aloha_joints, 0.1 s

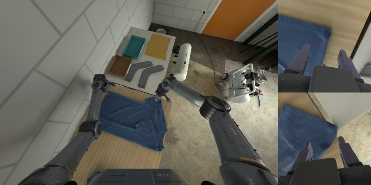R joints 55 23 -86 61 -64 -23 74, 500 -184 71, 1 -2 -100, 74 -67 2, 60. L joints 25 2 4 59 -2 -84 69, 569 291 94, 0 0 -100, 95 -32 0, 66. Torso joints 698. Base. Head 0 69. Camera 216 0 926, 36 0 -93, 0 -100 0
[0.445, 0.042, 0.075, 1.026, -0.036, -1.471, 1.198, 0.70, 0.961, 0.410, -1.503, 1.069, -1.123, -0.408, 1.285, 0.64, 0.698, 0.000, 0.000, 0.000, 0.000, 1.199]

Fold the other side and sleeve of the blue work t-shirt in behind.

[0.458, 0.044, 0.076, 0.987, -0.035, -1.446, 1.195, 0.65, 1.004, 0.408, -1.573, 1.082, -1.108, -0.363, 1.169, 0.60, 0.698, 0.000, 0.000, 0.000, 0.000, 1.198]
